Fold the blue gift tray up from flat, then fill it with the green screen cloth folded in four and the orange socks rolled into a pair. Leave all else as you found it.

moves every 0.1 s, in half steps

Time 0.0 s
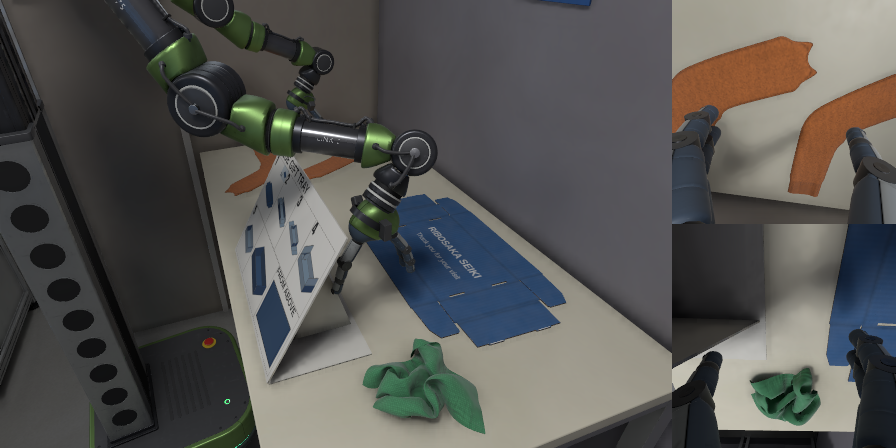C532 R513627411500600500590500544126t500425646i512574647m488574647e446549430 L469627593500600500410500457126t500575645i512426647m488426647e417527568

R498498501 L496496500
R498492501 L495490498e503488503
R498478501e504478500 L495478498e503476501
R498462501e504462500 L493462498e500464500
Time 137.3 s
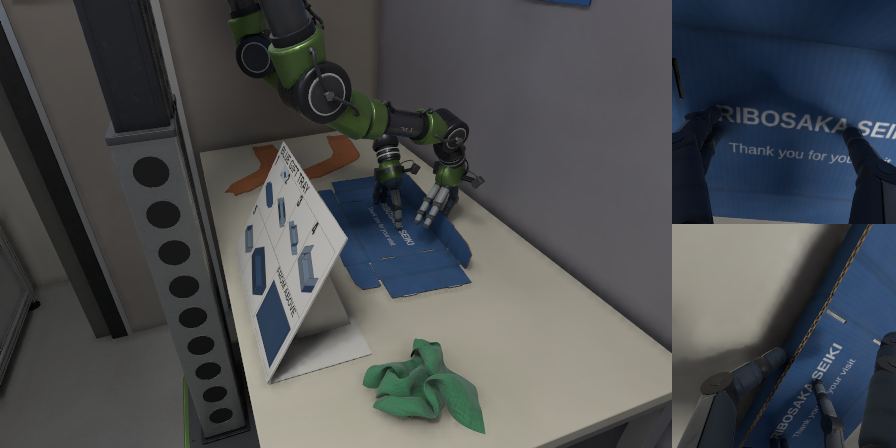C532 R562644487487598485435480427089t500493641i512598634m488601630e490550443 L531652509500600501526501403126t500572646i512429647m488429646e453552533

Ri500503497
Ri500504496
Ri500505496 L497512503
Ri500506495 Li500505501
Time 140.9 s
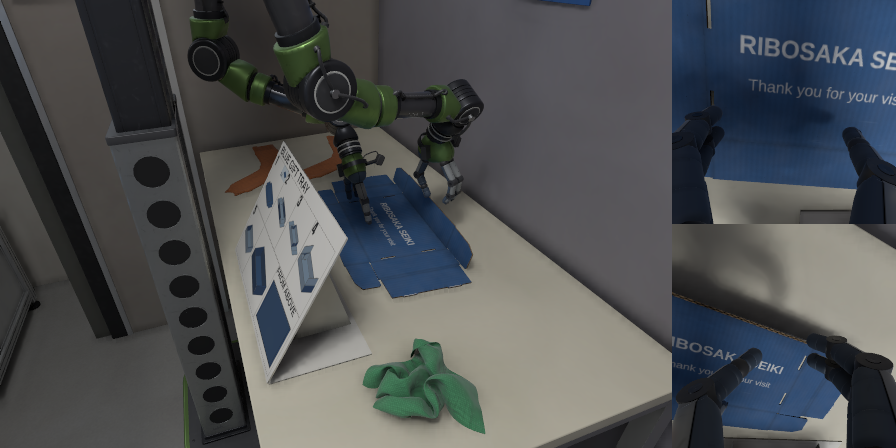C532 R558629491511599488568484428046t500468646i512531647m488531647e491550444 L511646508514599503525500403125t500571646i512430646m488430646e423553537

R496502501500452500500 L472498498501500494500
R496502499500452500500 L470500498
R496502501500452502500 L470500498501502494500
R496502501500452502500 L470500498501502494500
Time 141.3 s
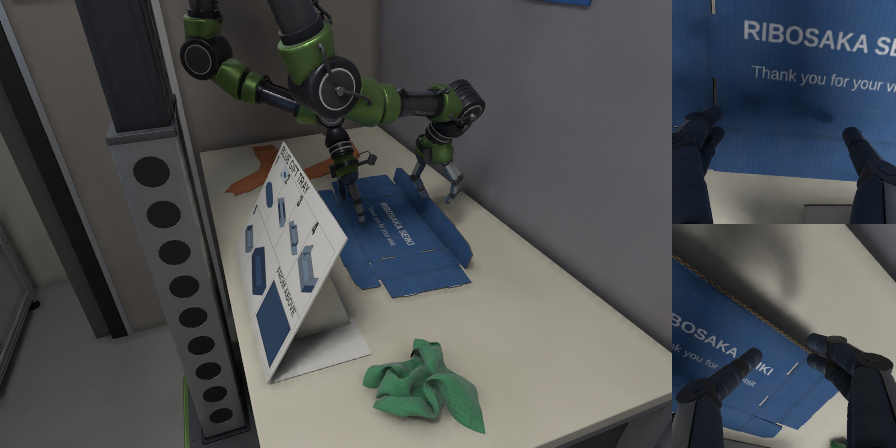C532 R558630491513599492584485448046t500468646i512531647m488531647e493549445 L507646507516599504525500403125t500571646i512430646m488430646e418553538

R496502501500452502500 L472500496501502494500
R496502501500452500500 L472500496501500494500
R494502499500452500500 L472502496501500494500
R496504499500452500500 L472502496501500494500
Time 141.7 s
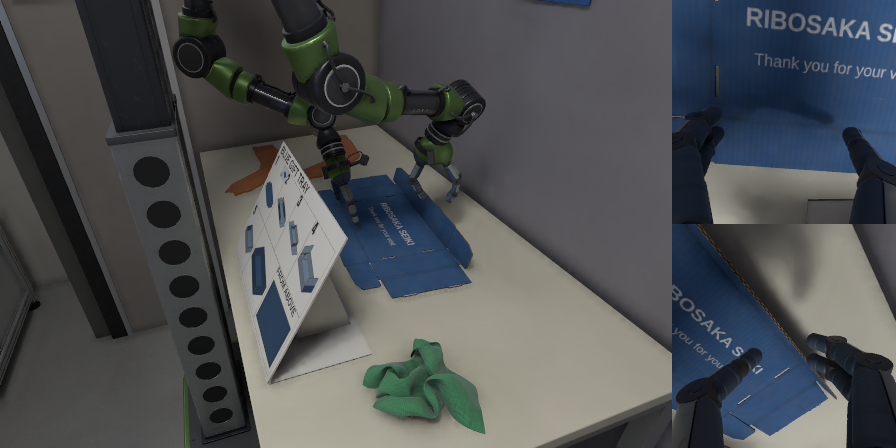C532 R558631491514599495595485471046t500468646i512531647m488531647e495548447 L503646507519598505524500403125t500571646i512430646m488430646e413552539

R496506499500454502500 L472502496501500494500
R496510499500454502500 L472504496501500494500
R496514499500452502500 L474508497501500494500
R494520499500452500500 L476510497503500495500
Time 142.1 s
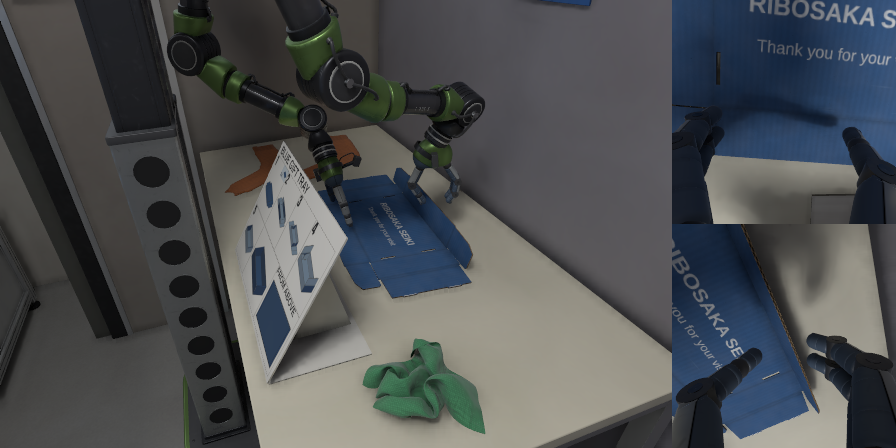C532 R557632491514599500599486499046t500468646i512531647m488531647e497547448 L499647507523597505524500403125t500571646i512430646m488430646e410551541

R494522499500452500500 L478510495501500494500
R496530499500458500500 L480512496501500494500
R500542500500468500500 L484516497
R502550498500478500500 L488516498
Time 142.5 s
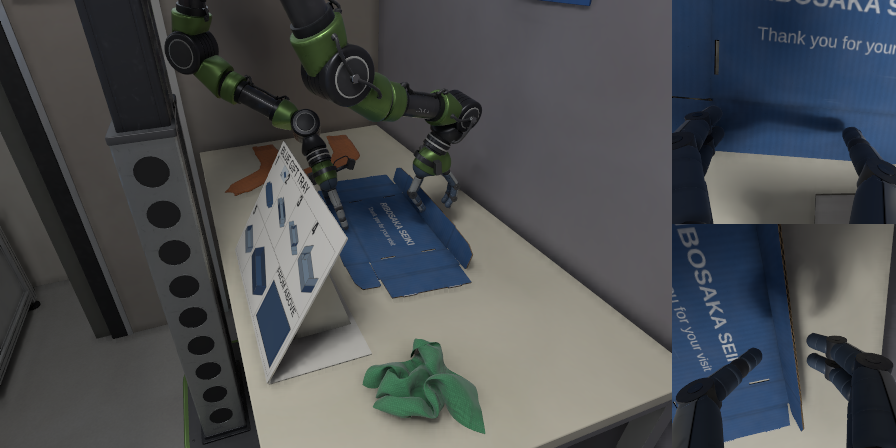C532 R557638491514599503597486520046t500468646i512531647m488531647e499546451 L496649506525597506524500403125t500571646i512430646m488430646e408550543

R502548498 L494514499
R502534498
hold
L498502498
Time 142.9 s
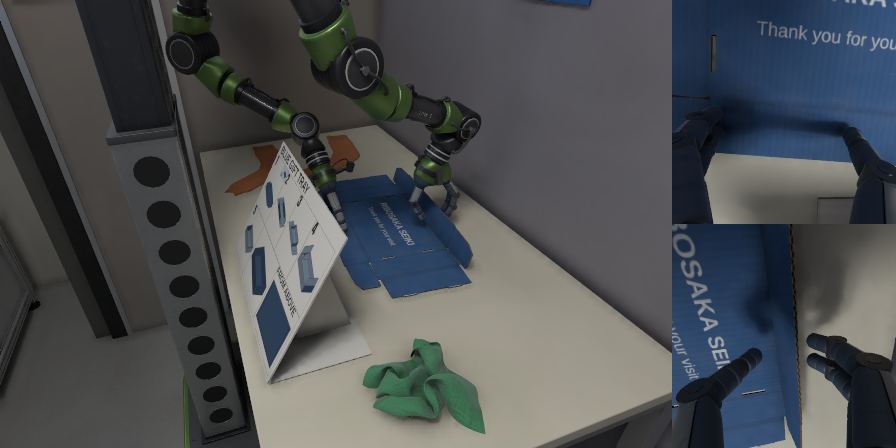C532 R558643491513599503596486524046t500468646i512531647m488531647e503543453 L496650506525597506524500403125t500571646i512430646m488430646e408550543

hold
R498500500
hold
hold
hold
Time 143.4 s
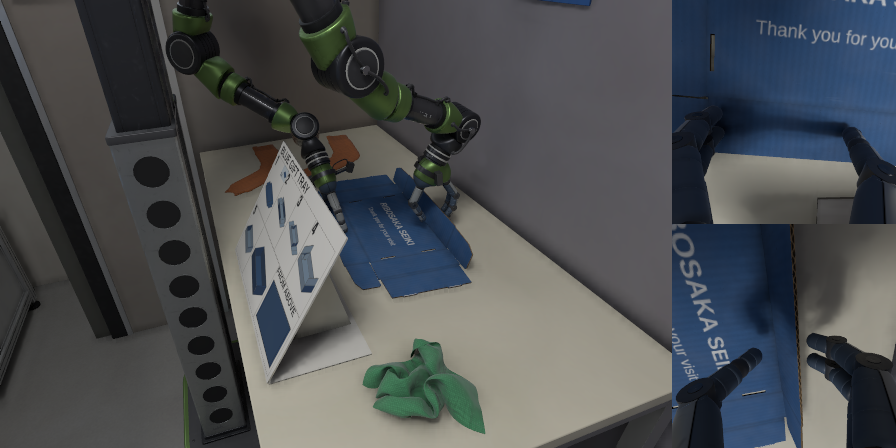C532 R558643491514599503596486524046t500468646i512531647m488531647e504543453 L496651506525597506524500403125t500571646i512430646m488429646e408550543

L500502500
L498504500
L498508500
L498510500
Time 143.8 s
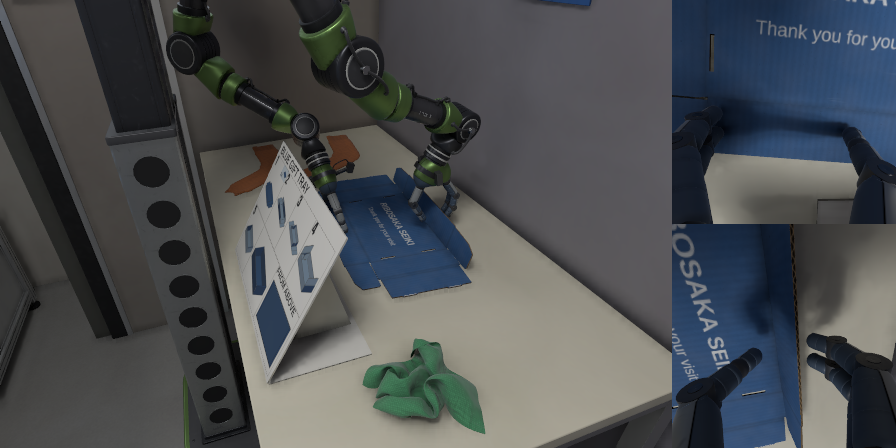C532 R558643491514599503596486524046t500468646i512531647m488531647e504543453 L496651506525597506524500403125t500571646i512430646m488429646e409550543

hold
Lm500501501
hold
hold
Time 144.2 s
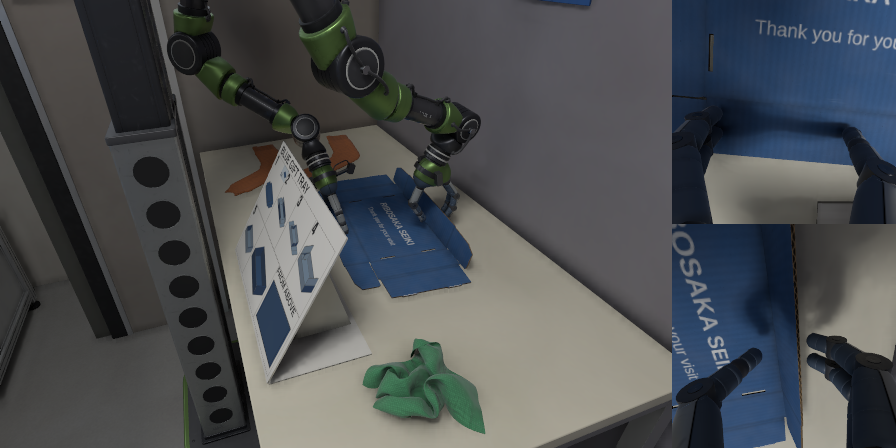C532 R558643491514599503596486524046t500468646i512531647m488531647e504543453 L496651506525597508525501403126t500571646i512430646m488428646e409551543

L496508501m500502502
Lm500503502
hold
hold
Rt500505500i500495500m500495500 Lm500504501
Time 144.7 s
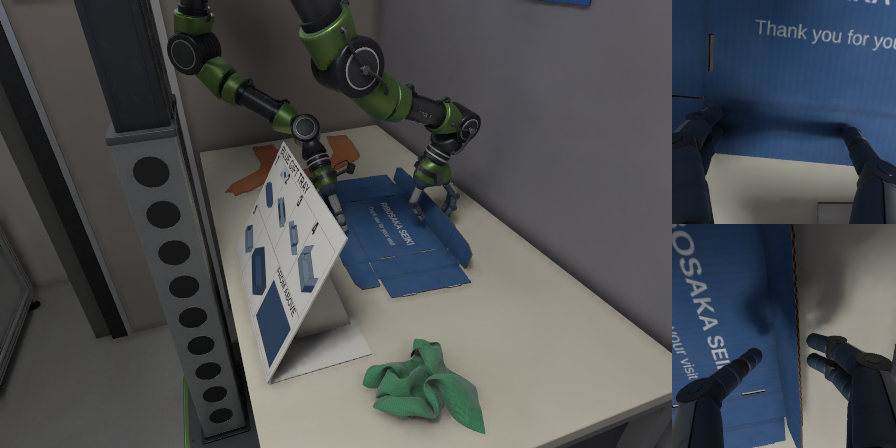C532 R558643491514599503596486524046t500468646i512531647m488531647e504543454 L496651506525597508525502403126t500571646i512430646m488428646e410551543

hold
Rt500505500i500495500m500495500
Rt500505500i500495500m500495500 Lt500501500m500505502
Rt500505500i500495500m500495500
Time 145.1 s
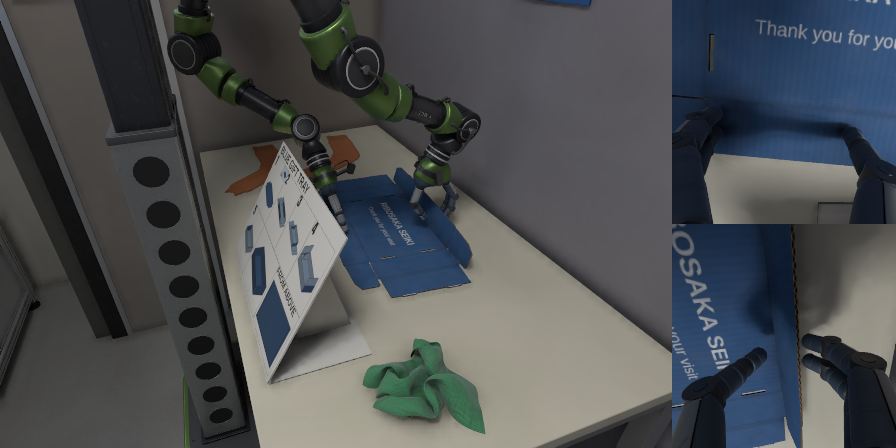C532 R558643491514599503596486524035t500474646i512526647m488526647e504543454 L496651506525597508525502403126t500572646i512430646m488428646e410551543

Rt500505500i500495500m500495500
Rt500505500i500495500m500495500 Lm500506502
Rt500505500i500495500m500495500
Rt500505500i500495500m500495500
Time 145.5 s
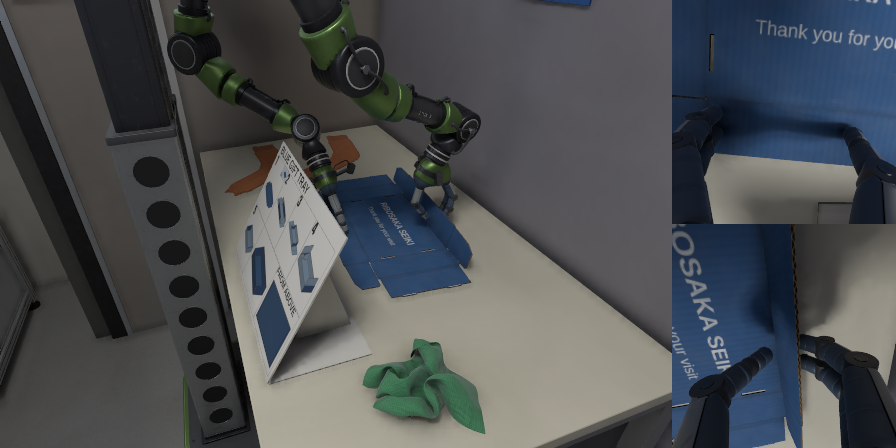C532 R558643491514599503596486524023t500480645i512520647m488520647e504543454 L496651506525597508525502403126t500572646i512430646m488428646e409551543

Rt500505500i500495500m500495500 Lt500499499
Rt500505500i500495500m500495500 Lm500506502
Rt500505500i500495500m500495500
Rt500505500i500495500m500495500 Lm500507502
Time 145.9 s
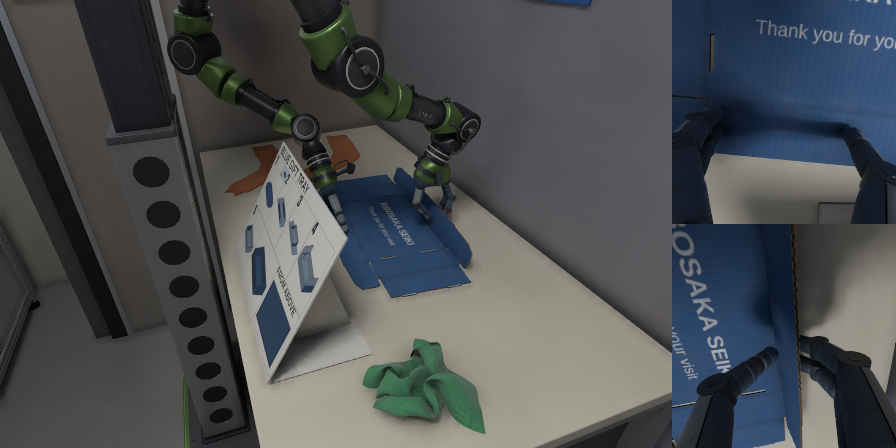C532 R558643491514599503596486524013t500485646i512516647m488515647e504543454 L496651506525597508525502403126t500572645i512430646m488428646e410551543

R498498500t500505500i500500499m500500499 Lt500500501m500507503
Rt500505500i500501500m500501500
Rt500505500
Rt500501500i500498500m500498500 Lm500508503
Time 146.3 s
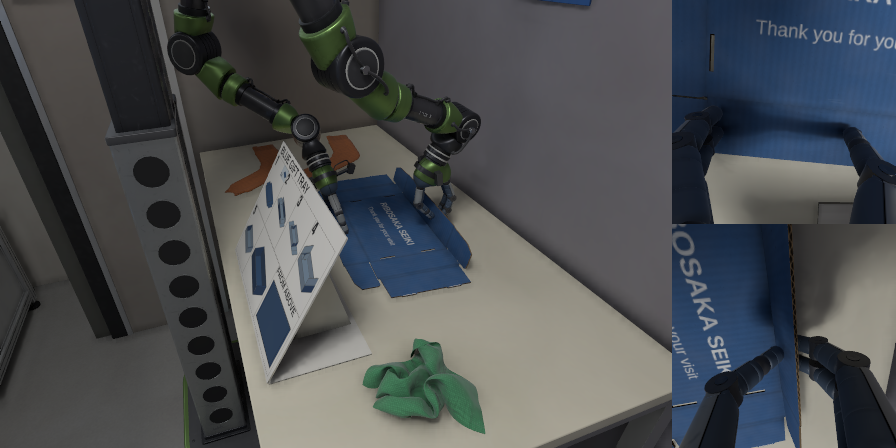C532 R558643491514599503596486524006t500491646i512515647m488515647e504543453 L496651506525597508525502403126t500572645i512430646m488428646e409551543

Rt500504498i500494499m500494499
Rt500507496i500491497m500491497
Rt500509495i500490496m500490496
Ri500492497m500492497
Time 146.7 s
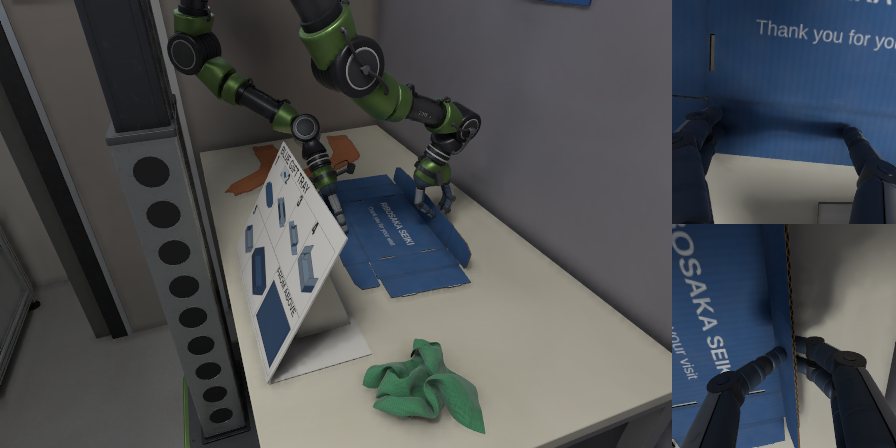C532 R558643491514599503596486524000t500495644i512511646m488511646e504543454 L496651506525597508525502403126t500572646i512430646m488429647e409551543

hold
Rt500507497 Lm500509502
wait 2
R496494499500500498500 Lm500509503
R494486499501500494500
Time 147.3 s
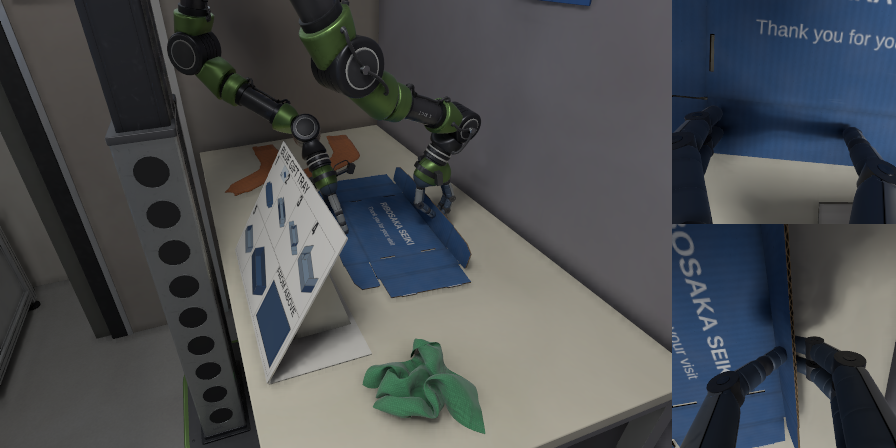C532 R558643491514599503596486524000t500495644i512511646m488511646e503543453 L496651506525597508525502403126t500572646i512430646m488429646e409551543

R490472498502500488500
R484460497504500482500
R478450495507500477500 Lm500510504
R475444495507500475500
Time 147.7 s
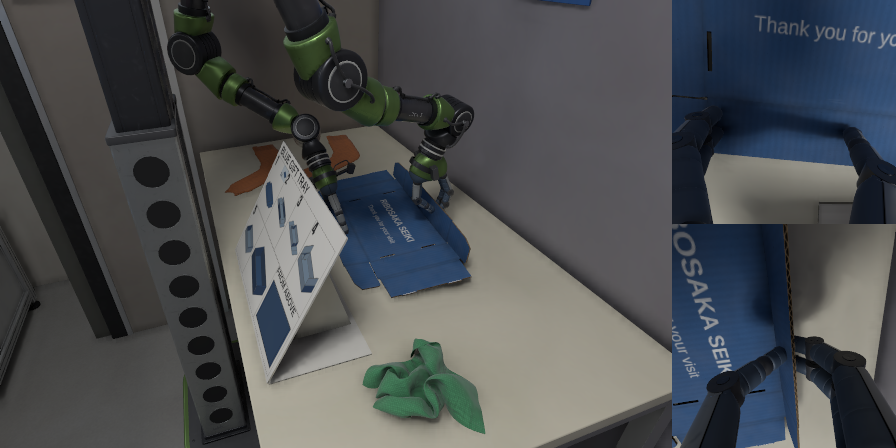C532 R556638491521598505595478524000t500495644i512511646m488511646e494548448 L496651506525597508525502403126t500572646i512430646m488429646e409551543

R471442494507500475500
R469442493505500475500
R467444491505500475500 Lm500511503
R463446490505500475500
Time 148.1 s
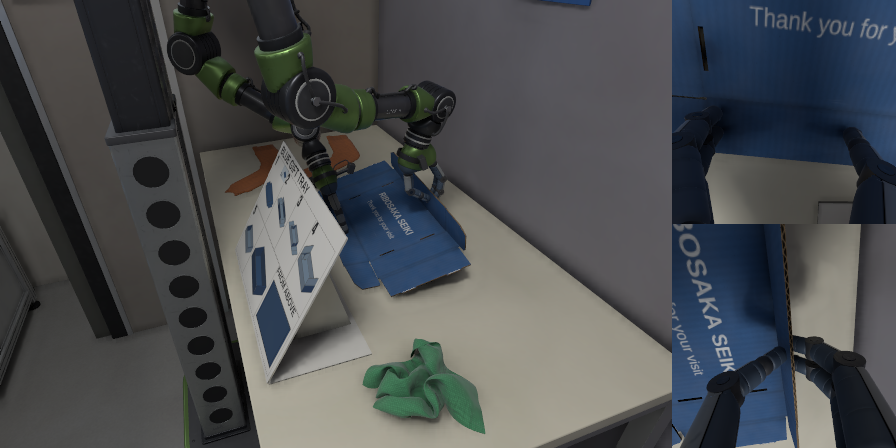C532 R552629490534594508591465523000t500495644i512511646m488511646e481552440 L496651506525597508525502403126t500572646i512430646m488429647e409551543

R461448492508500473500
R459450489508500473500 L496508499t500499500
R457452489508500473500
R455452488507500475500
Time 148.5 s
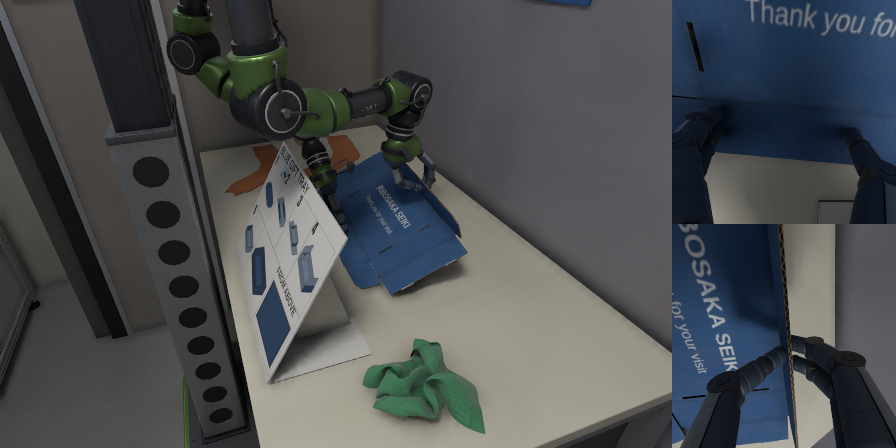C532 R547622489547587511585451521000t500495644i512511646m488511646e469554432 L496651506525597508524502403126t500572645i512430646m488429646e409551543

R453456488505500475500 Lm500512503
R452458488505500475500 L496508499
R448462487505500475500
R448462487507500475500 Lm500512504
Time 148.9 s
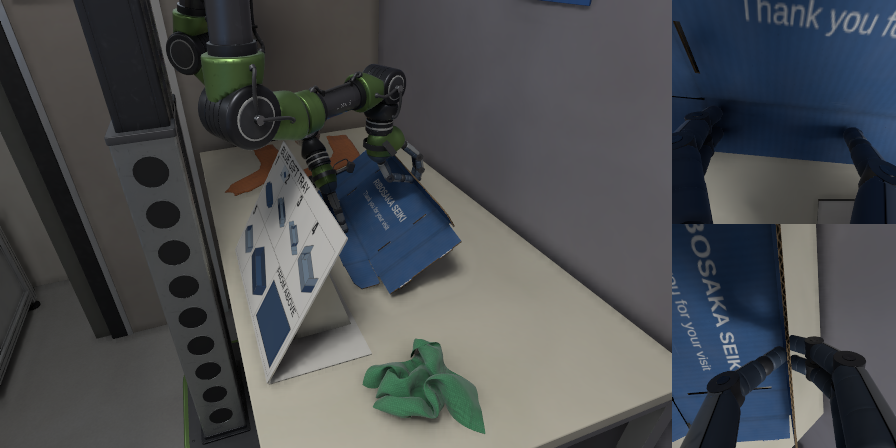C532 R540615487559580514577440519000t500495644i512511646m488511646e459553423 L496650506525597508524501403126t500572645i512430646m488429646e409551543

R446466486507500475500
R444468486507500475500 Lt500498501
R442472486505500475500 Lm500513504
R442474486507500475500 L498508500
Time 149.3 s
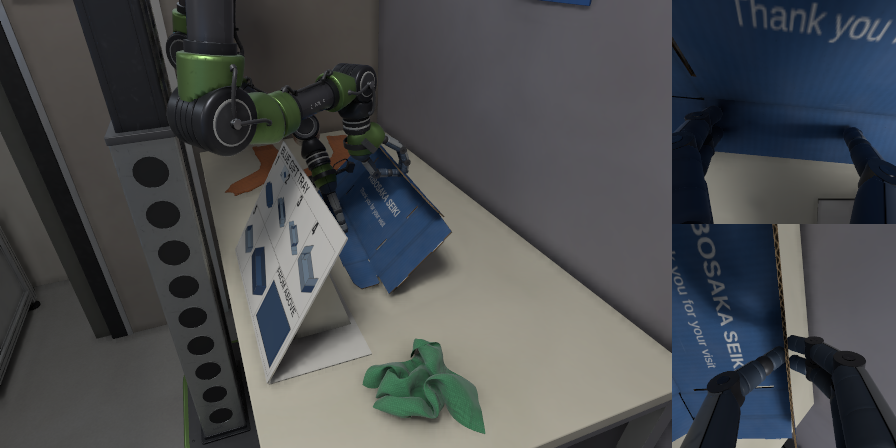C532 R532609485569571516568429517000t500495644i512511646m488511646e452551411 L496650506525597508524501403126t500572645i512430646m488429646e409551543

R442478486507500475500
R440480485507498475500
R440484485505498475500
R442486486505498475500 Lm500513504
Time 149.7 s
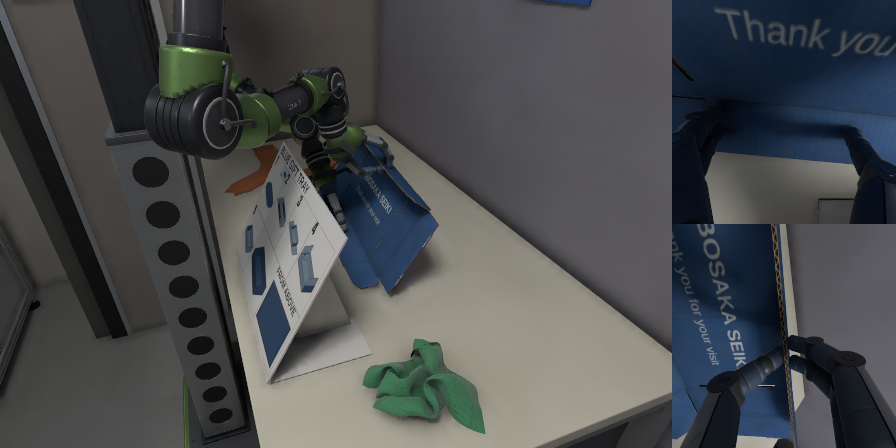C532 R523606483578560519558420515000t500495644i512511646m488510646e451547399 L496650506525597508524501403126t500572645i512430646m488429647e409551543

R453490490504500480500 L498508498t500498501
R467494493505500487500
R480496496504500493500 L498510500m500514504
hold
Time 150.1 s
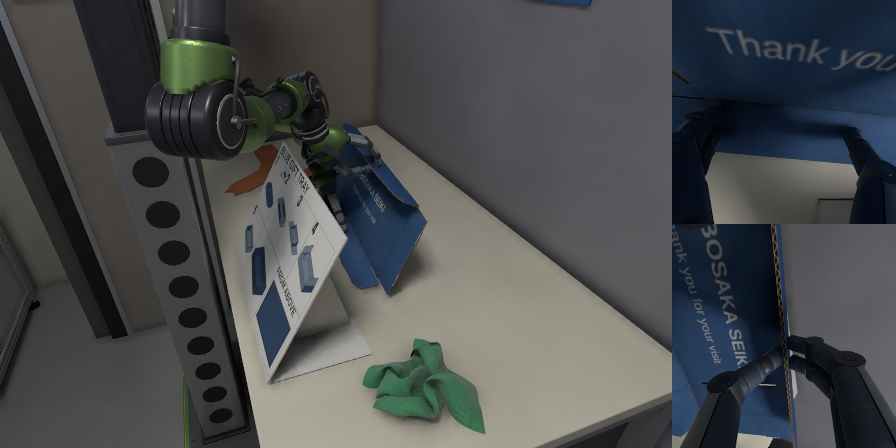C532 R517604481583552520550415513000t500495644i512511646m488510646e455545391 L496651506525597508524501403126t500572646i512430646m488429647e409551543

L498508500
R498500502
L498508500496500499500m500514503
hold
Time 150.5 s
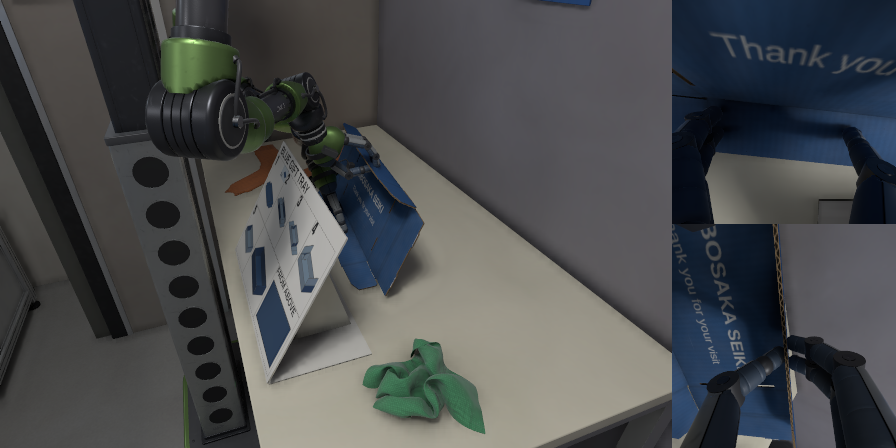C532 R516604481583551520550414512000t500495644i512511646m488510646e455545391 L496651506525597508524502403125t500572646i512430646m488429647e409551543

hold
R505500503500500502500
R513502507499500506500
R529504510498500512500 L498508498
R540508513495500515500 Lm500514504
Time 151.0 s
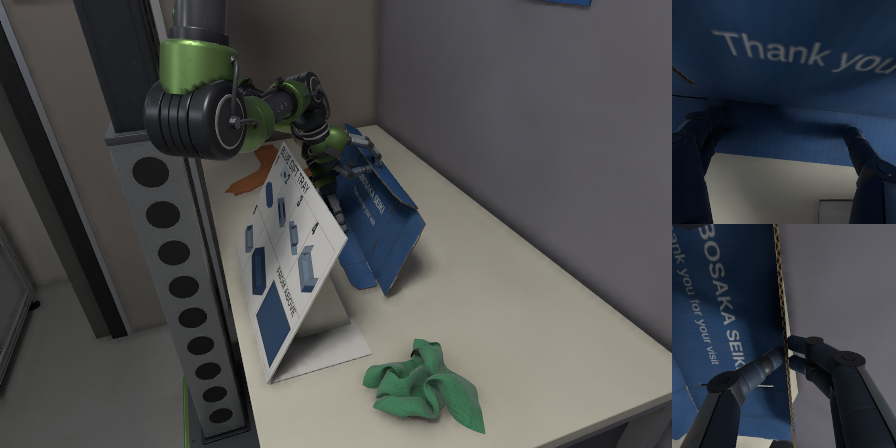C532 R518605481582553520552415513000t500495644i512510646m488510646e454545393 L496651506525597508524502403125t500572646i512430646m488429646e409551543

R552512515494500519500
R560516517493500523500 L498508500
R564520518495500525500
R566522518495500525500
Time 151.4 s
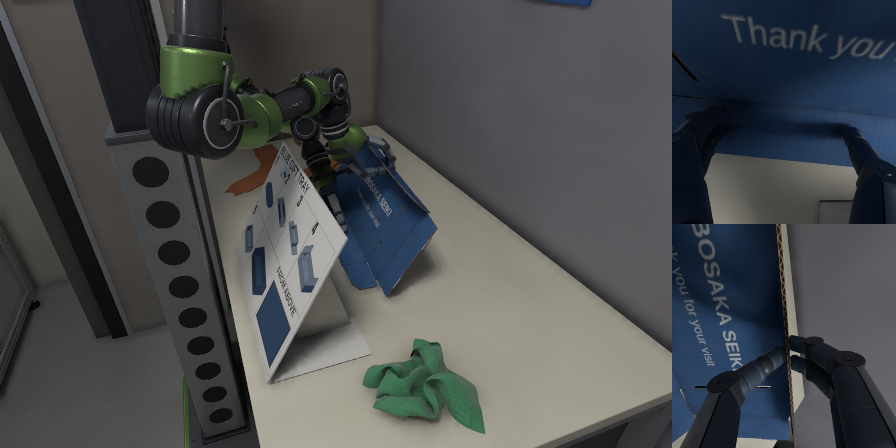C532 R526607483576563518561422515000t500495644i512510646m488510646e450549403 L496651506525597508524502403125t500571646i512430646m488429646e409551543

R564526518495500525500 Lt500499500
R560528517495500523500 Lm500515504
R542522513496500518500
R525512507 L498508498
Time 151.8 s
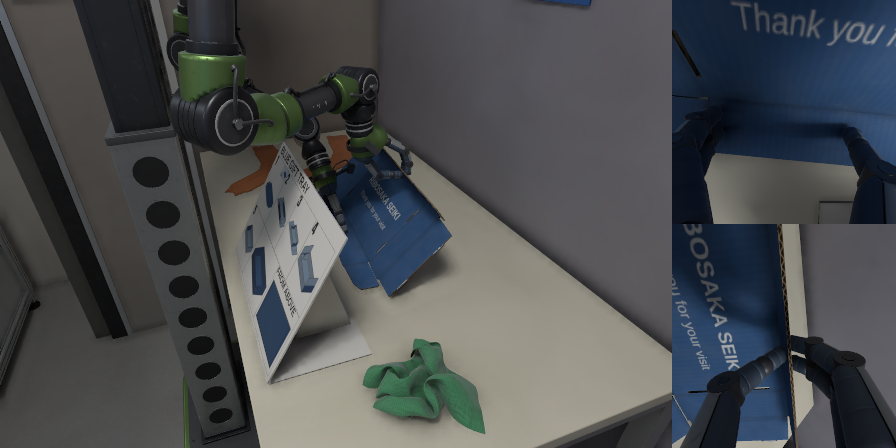C532 R534611486568571516569430517000t500495644i512510646m488510646e454552415 L496651506525597508524502403125t500571646i512430646m488429646e409551543

hold
L497508497
hold
hold
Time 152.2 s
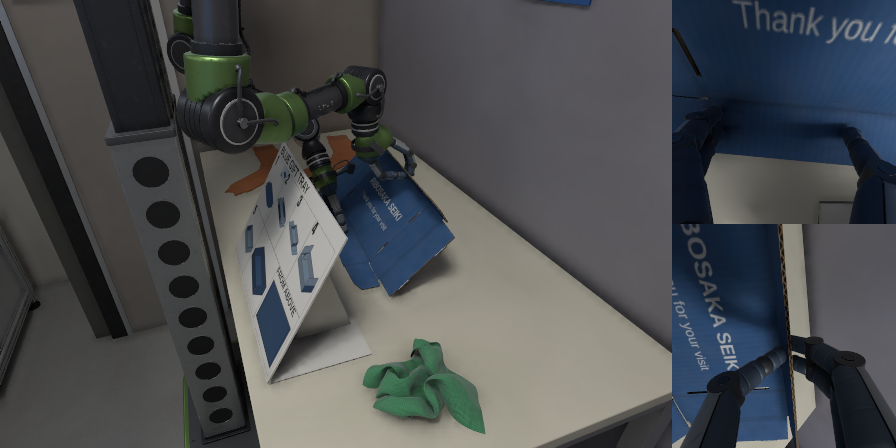C532 R536612486566573516571432517000t500495644i512510646m488510646e455552417 L496651506525597508524502403125t500571646i512430646m488429646e409551543

R515512505498500508500 L495502497t500492500i500509500m500513501
R533524509495500515500 L495494497t500488500i500512500
R547536512493500521500 L492480498496502499500t500488500i500512500m500513500
R550540513493500523500 L492468500498506500500t500489500i500512500m500513501
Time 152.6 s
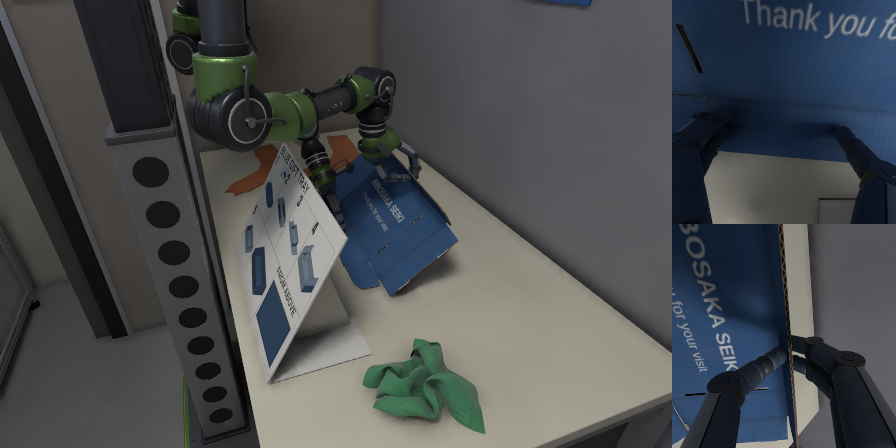C532 R540615487561577515575437519000t500495644i512511646m488510646e458553422 L495650506525597508524501403104t500561646i512441647m488439647e409551543

R548542512495500523500 L497462503503516503500t500489500i500512500m500512500
R543542509495500523500 L500464508509528504500t500489500i500512500m500512500
R539542508495500522500 L508468512515536507500t500489498i500512496m500511499
R539542508495500522500 L509472514517540508500t500489492i500512490m500512493
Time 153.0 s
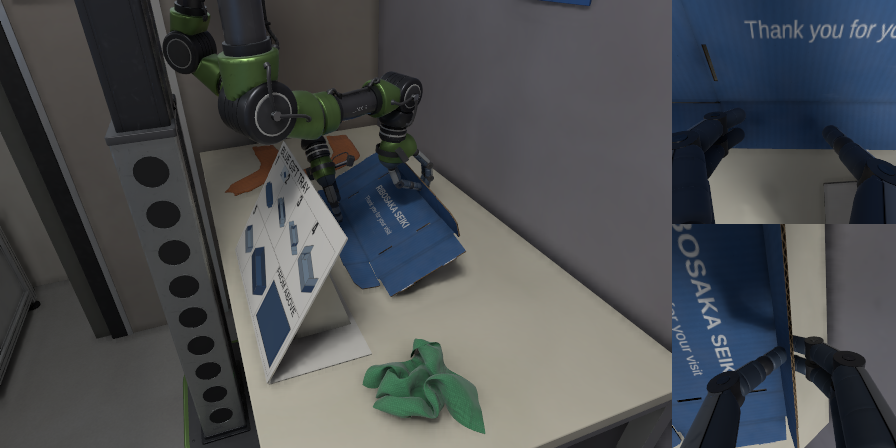C532 R547622489551585512583447520000t500495644i512511646m488510646e468554431 L495645507524597508512505401077t500548645i512455646m488453646e407550543

R539542508496500520500 L512474513517540508500t500488487i500513484m500512488
R541542511496500520500 L511476515517540508500t500488486i500511488m500513486
R539542508494500517500 L509480514517542508500t500489490i500504493m500510490
R539540510494500517500 L508484512517542508500t500496495i500504498m500503495
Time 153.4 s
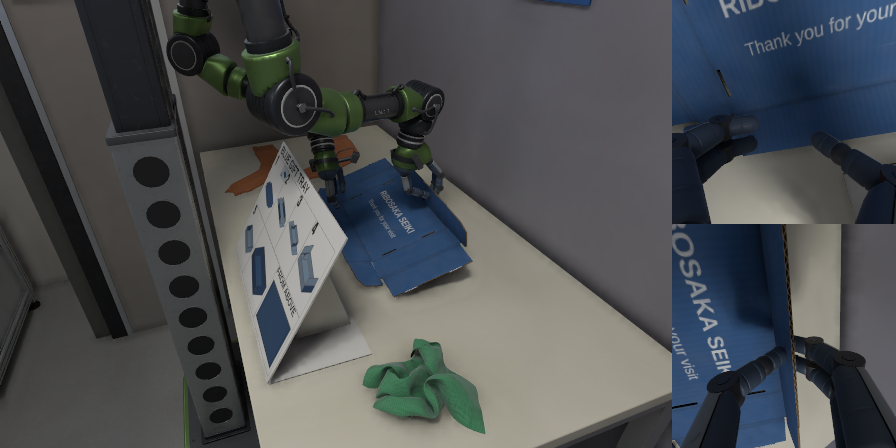C532 R553629490542590510588457522000t500495644i512511646m488511646e478553438 L497641509522597512490514401047t500533631i512469631m488469632e410551541

R537538508495500515500 L504490509515542507500t500497498m500503498
R539534508497500516500 L501496506512542509500i500504499m500501499
R537532508497500514500 L499500506512542509500t500495499i500505499m500503499
R535530509497500514500 L499502506512544509500t500499500i500501500m500501500
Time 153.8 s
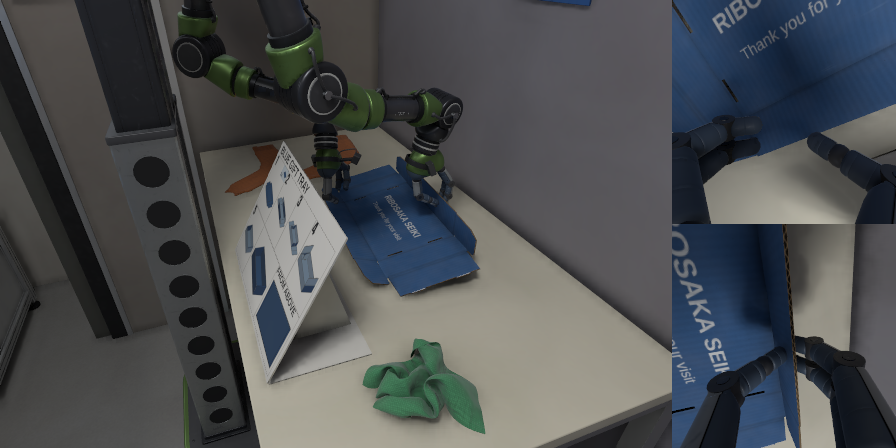C532 R559635492534594508591465523000t500495644i512511646m488511646e489550445 L498640511521597514467520408040t500529629i512473630m488471630e414552540

R531530509498500512500 L499504506512544509500
R529528508498500512500 L499504506510544508500i500498501
R525524505498500510500 L499504504510544508500
R522522505498500508500 L497504503510544508500i500499500
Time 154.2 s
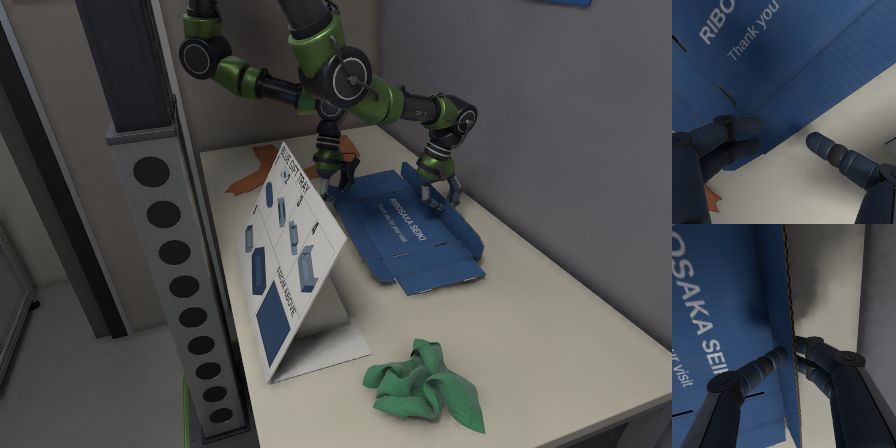C532 R564640493528596507593472523000t500495644i512511646m488511646e499545451 L498641512521597515446524419040t500529629i512472631m488472631e418553539

R516518503499500506500 L497504503513542507500
R510514502499500506500 L497502503511540506500
R506510501 L497502503509532506500
R504506501499500504500 L497500503507524506500
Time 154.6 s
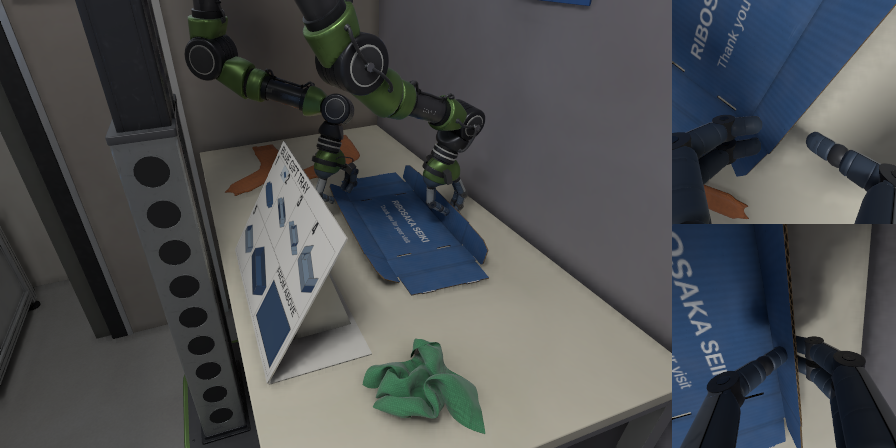C532 R566643494525597506594475523000t500495644i512511646m488511646e506542454 L498641513521597516430526433040t500529629i512472631m488472631e421553538

L500500502503514503500
hold
L498500500
hold
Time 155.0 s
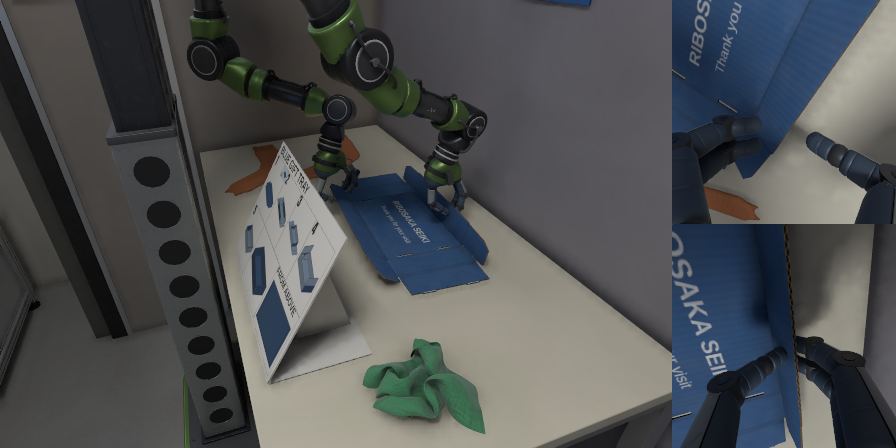C532 R567643494523597506594476523000t500495644i512511646m488511646e508540456 L498642513520597516425526440040t500529629i512472631m488472631e422553538

hold
Rt500503499i500496499m500496499
Rt500499500i500499500m500499500
Rt500498500i500501500m500501500
Rt500497500i500503500m500503500
Rt500496500i500504499m500504499
Rt500489501i500508500m500508500
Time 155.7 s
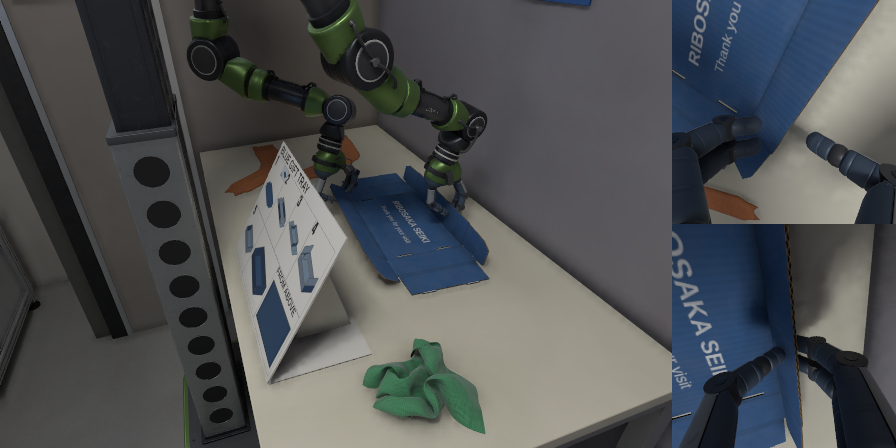C532 R567644494523597506594476523005t500492644i512514647m488514647e508540456 L498642513520597516425526440040t500529629i512472631m488472631e422553538

Rt500481501i500516500m500515500
Rt500474501i500522500m500522500
Rt500472501i500526500m500526500
Rt500471500i500528500m500528500
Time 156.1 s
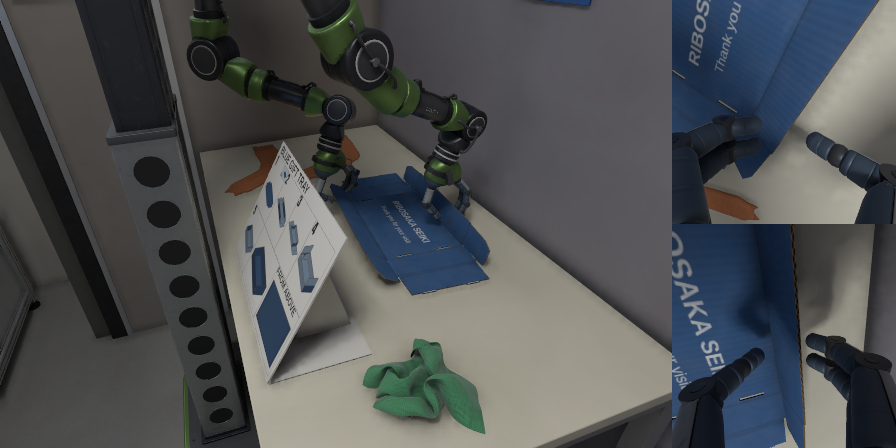C532 R567644494523597506594476523051t500467646i512534647m488535647e508540455 L498642513520597516425526440040t500529629i512472631m488472631e422553538

Rt500474500i500525500m500525500
Ri500515500m500515500
Rm500507499
hold
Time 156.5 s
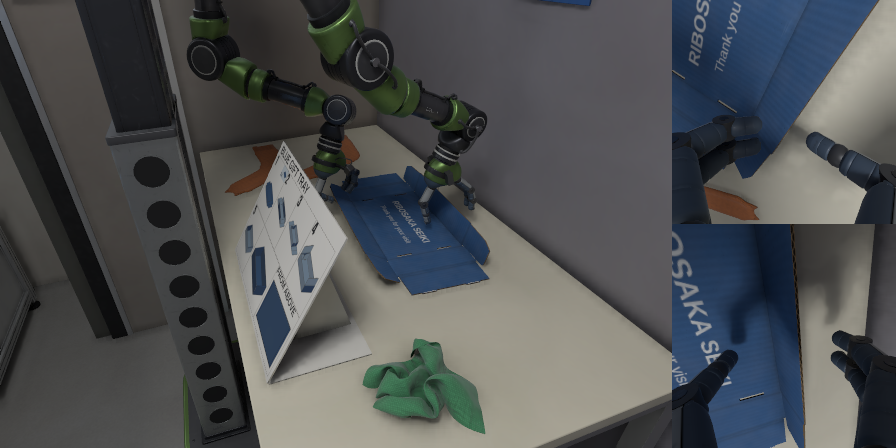C532 R567644494523597506594476523099t500442646i512557647m488557647e508540455 L498642513520597516425526440040t500529629i512472631m488472631e422553538

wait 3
R497500497
R495500497
R493502496
hold
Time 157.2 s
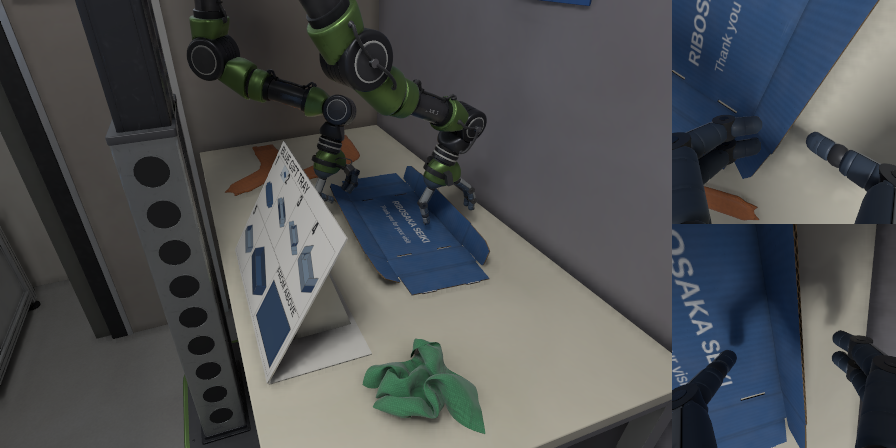C532 R566644493523597506594476523100t500441646i512558647m488558646e507541455 L498642513520597516425526440040t500529629i512472631m488472631e422553538

R492502498
R492502498
R492502498
R493502496
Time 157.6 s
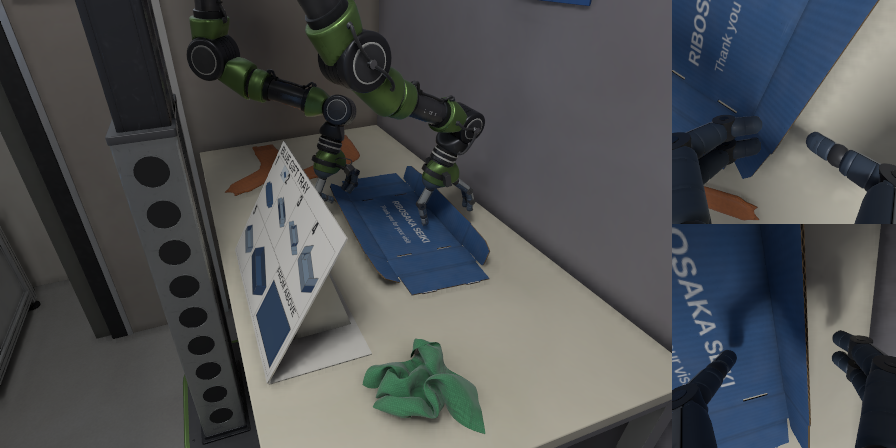C532 R566644493523597506594476523100t500441646i512558647m488558646e507541455 L498642513520597516425526440040t500529629i512472631m488472631e422553538

R493502496
R493502496
R492502498
R492502498
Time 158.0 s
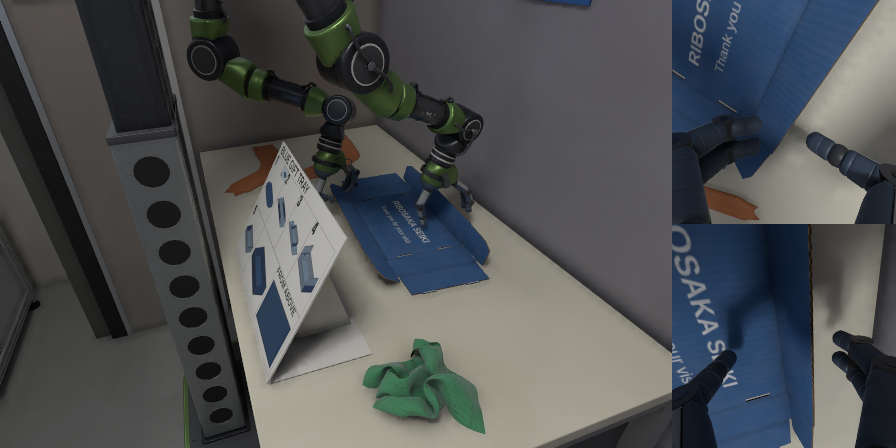C532 R565645493523597506594476523100t500441646i512558647m488558646e506542455 L498642513520597516425526440040t500529629i512472631m488472631e422553538

R492502498
R493502496500498500500 L498500500
R493502496 L498502500
R493502496 L498508498
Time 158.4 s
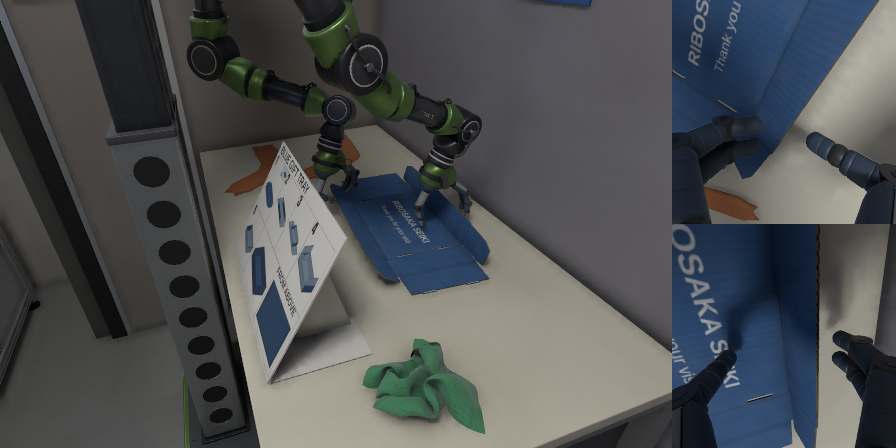C532 R564645493523597506594476524100t500441646i512558647m488558646e505542454 L498642513520597516425526440040t500529629i512472631m488472631e422553538

R493502496 L498514498
R492502498 L498520498500498500500
R492502498 L498524498
R492502498 L500524498
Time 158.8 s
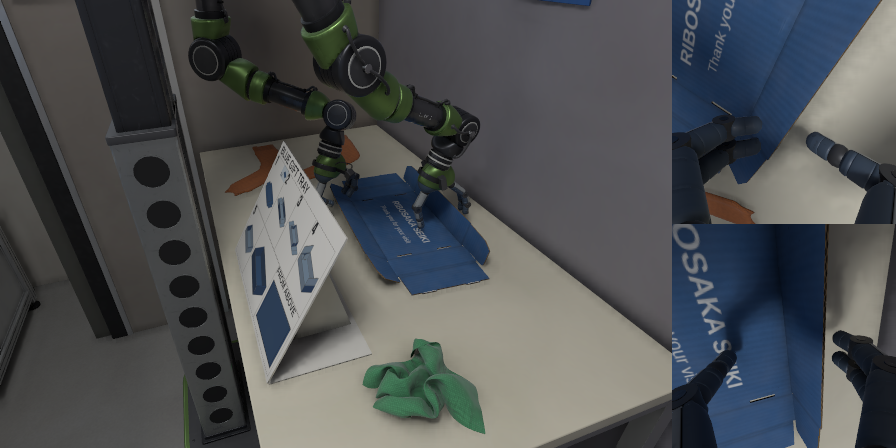C532 R563646492523597506594476524100t500441646i512558647m488558646e504542454 L498644513520597516425526439040t500529629i512472631m488472631e423553538

R493502496 L501524496
R493502496 L501524496500498500500
R493502496 L500524498
R493502496 L502524498
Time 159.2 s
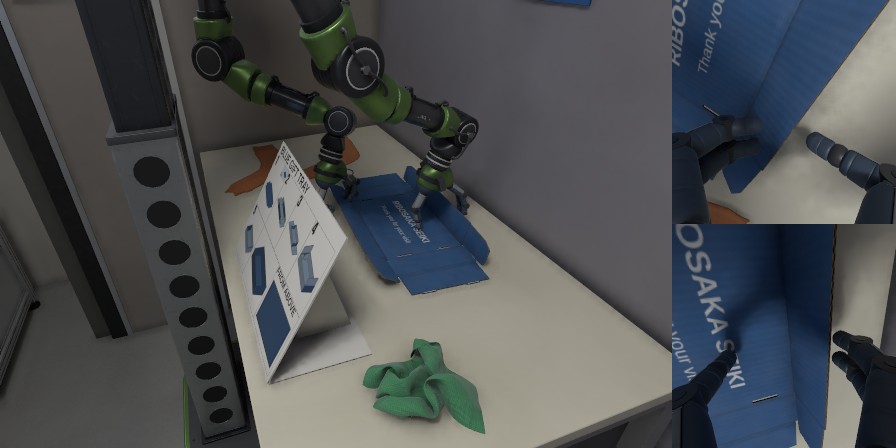C532 R562647492523597506594476524100t500441646i512558647m488558646e504543453 L498648512520597516425526438040t500529629i512472631m488472631e425554537

R492502498 L506522499
R492502498 L510518500
R492502498500498498500 L516514501
R493502496 L518508502
